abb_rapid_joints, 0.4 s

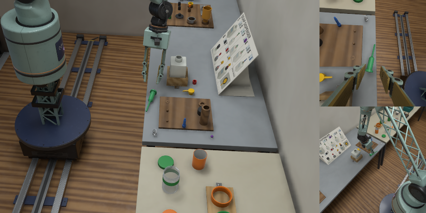R joints 13 45 118 -49 25 131, 659 -252 853, -8 -31 -95, -99 13 4, 50. Torso joints 157. Camera 703 -1637 1946, 0 73 -68, 100 4 4
MoveAbsJ [12.7,45.2,118.1,-48.9,25.1,130.7], vmax, fine, tool0;
g_MoveTo 50.0;
Set_torso [157.0];

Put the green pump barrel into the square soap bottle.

MoveAbsJ [10.3,46.7,117.5,-51.4,25.2,140.4], vmax, fine, tool0;
